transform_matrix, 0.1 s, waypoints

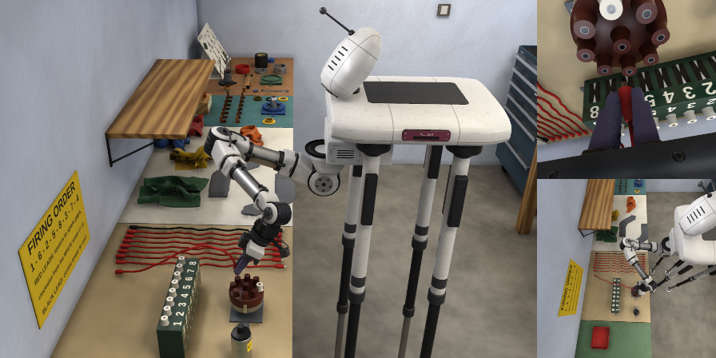R 497 326 165, 50 0 -87, 0 100 0, 12. Base. Camera 344 1630 1202, 4 -87 -49, -100 -5 0
matrix: -0.866 -0.004 0.501 0.497 -0.001 1.000 0.005 0.326 -0.501 0.003 -0.866 0.165; gripper: 0.012
base: 0.000 0.000 0.000

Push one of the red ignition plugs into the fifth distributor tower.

matrix: -0.811 -0.005 0.585 0.501 -0.001 1.000 0.007 0.335 -0.585 0.005 -0.811 0.157; gripper: 0.000
base: 0.000 0.000 -0.001
